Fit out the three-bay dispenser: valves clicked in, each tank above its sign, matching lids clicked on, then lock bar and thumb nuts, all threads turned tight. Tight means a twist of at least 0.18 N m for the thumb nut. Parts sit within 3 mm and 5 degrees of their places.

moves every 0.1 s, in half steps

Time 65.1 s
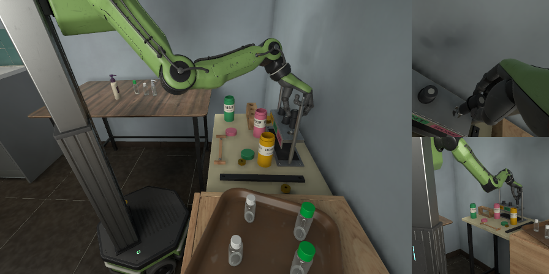C533 R570582407500599484598497482018t515529624i525564626m506561625r490542556e478540390

R498500499500500500500
Rt502518494i497487495r500501499
R501502498503506499500t503520494i497486495m500492497
R499506497506510500500
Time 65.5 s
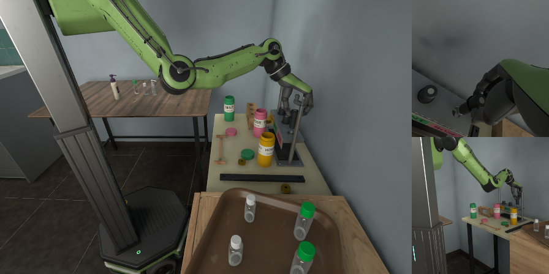C533 R570582407500599485598497480018t515529624i524563626m506561625r490543556e478540390

R499516497506512500500
R498524499506510500500t503521493
R498532499504502499500
R498540499502496501500
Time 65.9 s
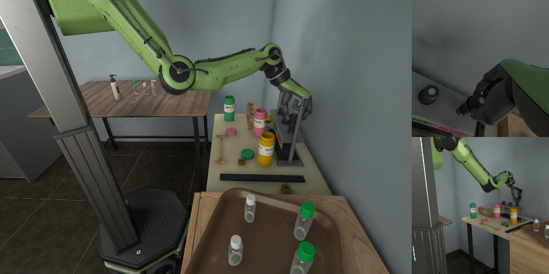C533 R570587407499599489597498475018t515529624i524563626m506561625r490543556e477540391

R500538500500494500500
R500532500500494500500
R498532499500494500500
R497538497499496502500
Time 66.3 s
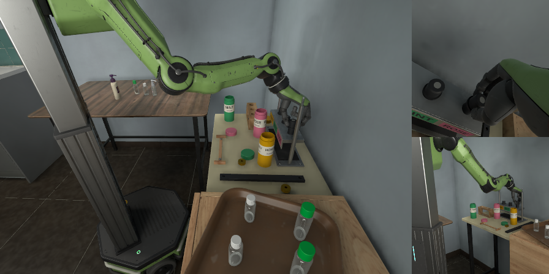C533 R570592407501599490598497479018t514529624i524563626m506561625r490543556e477541392

R495546494499496502500
R499542496499496502500
R497540497499494502500
R497536497
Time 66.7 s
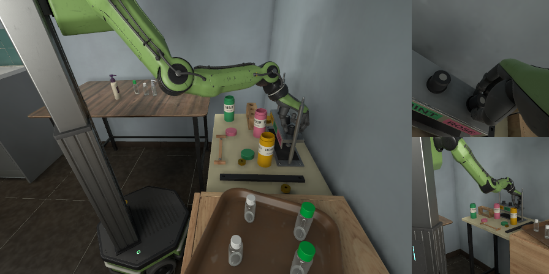C533 R570598407501599490598497482018t514529624i524563625m506560624r490543556e476542393

R495536496t503521493i498489496
hold
R495534494
hold
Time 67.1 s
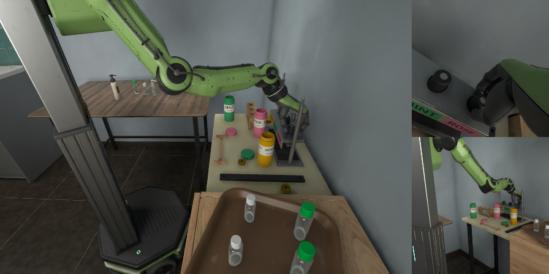C533 R570598407502599490598496483018t514528624i523562625m506560624r490543556e476542393

Rt502517496i499492498m500495498
R495528496t501506499i500497499m500498499
R497522497t500499500i500501500m500501500
R499516497t500498500i500502500m500502500
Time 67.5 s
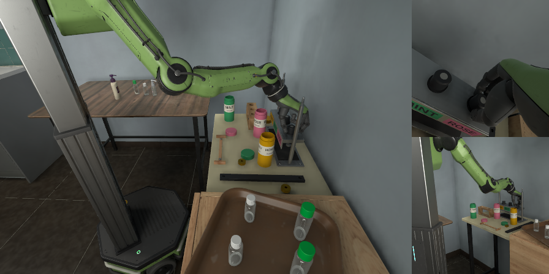C533 R570598407501599490598497483020t514527624i524563625m505560623r490543556e476542393

R499510497499502504500t500497500i500504500m500504501
R500504500t500496500i500505500m500505501
R500500500499502502500t501491500i500510500m500514502r500498504
R500498500t501491501i500510501m501516503r500497506
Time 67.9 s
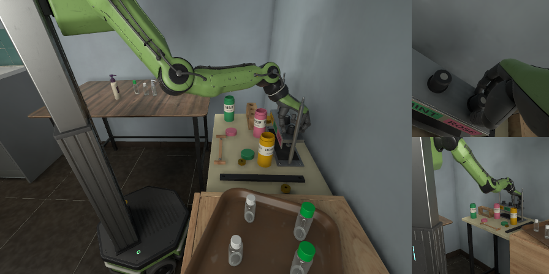C533 R570598407500599489598498481034t514521624i524571625m505569624r490542558e476542393

Rt501495501i500506501m501514503r500497507
R500498500m501503501r500499506
Rt500501500m500498500r500500504
R502496501t500498500i500504500m500502500
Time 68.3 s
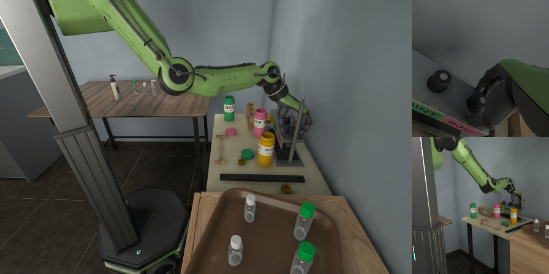C533 R570598407500599489598498481043t515518624i524575625m506575626r490540565e476542393

R502478501500504500500t500490500i500512500m500511500r500500501
R499458502500508500500i500511500r500500501
R490456505
R477468514502504501500
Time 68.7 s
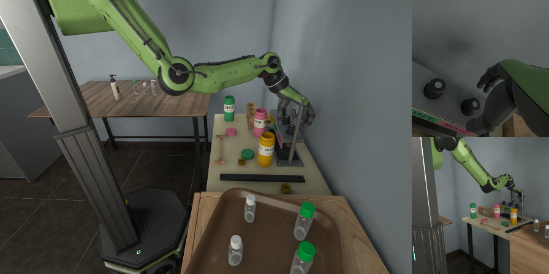C533 R569591408499599489597498478063t515508625i524586626m506586626r490540566e476541392

R452480521504506499500
R430486522509510499500
R426490508509516499500
R433494492509522499500
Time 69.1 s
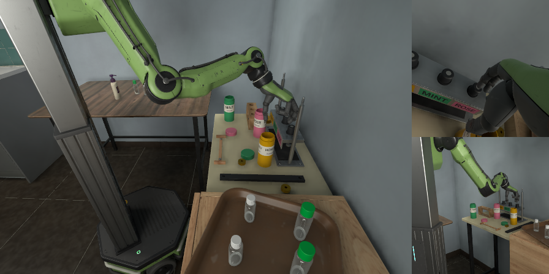C533 R556587410500600495595499469064t515508625i524586625m506587626r490540566e468545386

R449496476508528500500
R462498467506530500500
R474498463504530499500
R480500458502530501500
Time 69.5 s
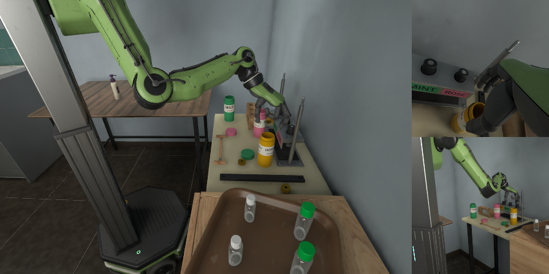C533 R548587403500600500586500449064t515508625i524586625m506587626r490540566e463544378

R487500460500528500500
R492500466500522500500
R496500480500512500500
hold
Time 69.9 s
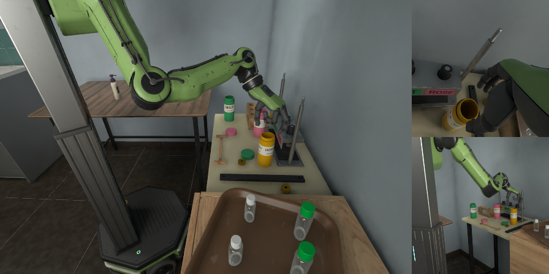C533 R546587398500600500579500439064t515508625i524586625m506587626r490540566e462543375

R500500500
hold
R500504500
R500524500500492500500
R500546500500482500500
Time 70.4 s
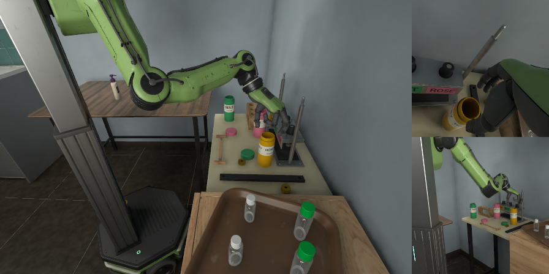C533 R547590398500600500581500442064t515508625i524586625m506587626r490540566e462543375

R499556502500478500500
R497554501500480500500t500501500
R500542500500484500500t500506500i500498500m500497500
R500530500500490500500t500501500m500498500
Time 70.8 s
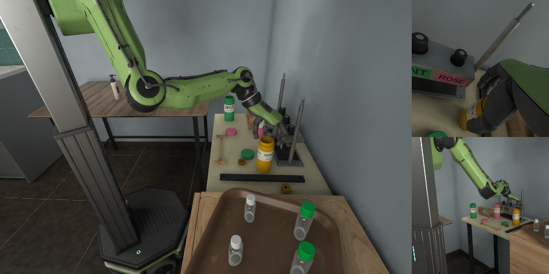C533 R547600398500600500588500453060t515511625i524586625m506585626r490540566e458545376

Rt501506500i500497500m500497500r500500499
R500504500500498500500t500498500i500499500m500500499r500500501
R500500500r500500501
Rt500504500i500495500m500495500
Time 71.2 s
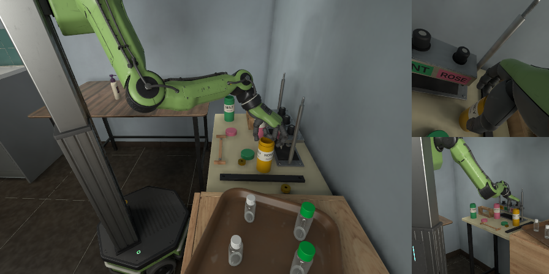C533 R547602398500600500589500454059t515510625i524584625m506584625r490540567e458545376

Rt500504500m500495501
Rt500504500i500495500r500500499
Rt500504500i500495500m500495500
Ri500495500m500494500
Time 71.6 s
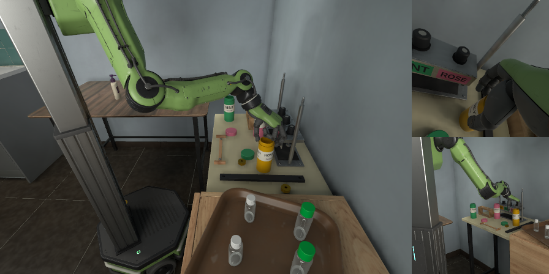C533 R546602398500600500589500454046t515516625i524577626m506577626r490540566e458545376

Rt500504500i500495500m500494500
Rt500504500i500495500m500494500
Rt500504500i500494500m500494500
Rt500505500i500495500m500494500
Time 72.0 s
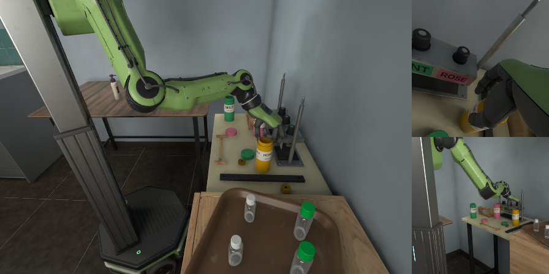C533 R546602398500600500589500454035t515520625i524570626m506570626r490540566e458545376

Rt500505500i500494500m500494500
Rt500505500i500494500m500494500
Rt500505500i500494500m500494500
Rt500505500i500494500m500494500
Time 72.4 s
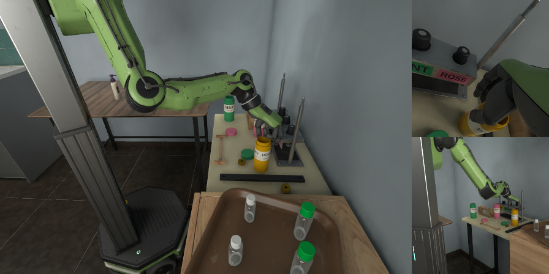C533 R546602398500600500589500454022t515526625i524563626m506563626r490540566e458545376

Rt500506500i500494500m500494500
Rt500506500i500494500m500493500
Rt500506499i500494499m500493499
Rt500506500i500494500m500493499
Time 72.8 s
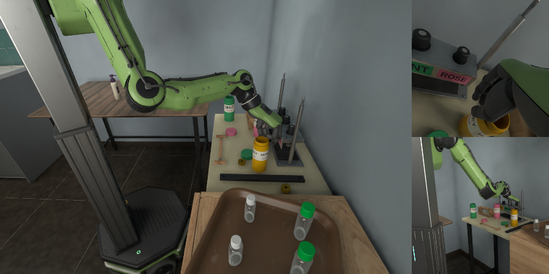C533 R546602398500600500589500454007t515534624i524555625m506555626r490540566e458545376

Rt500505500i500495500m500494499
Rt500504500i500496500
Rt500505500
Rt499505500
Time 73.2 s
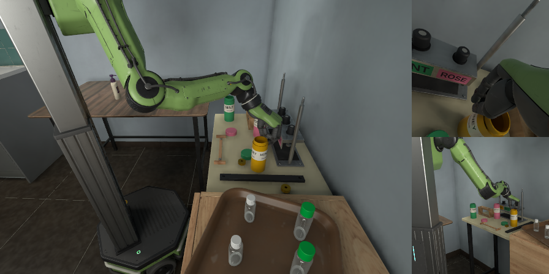C533 R546602398500600500589500454000t515539625i524551626m506551625r490540566e458545376

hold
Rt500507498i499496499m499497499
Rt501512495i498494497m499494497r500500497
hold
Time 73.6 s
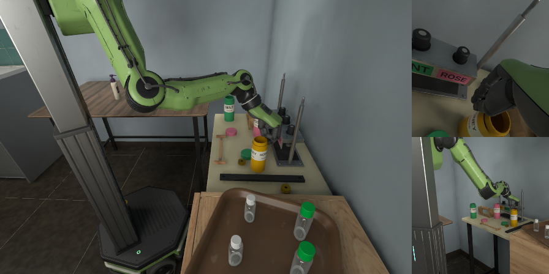C533 R546602398500600500589500454000t515542624i524550625m506550625r490540564e458545376

Rt500502499i499499499m500499499r500500497
Rt501502499m500499499r500500497
R501494503500502500500t500501500i500500501m500501500
R505480504500504500500t500490501i502512502m501512502r500500501
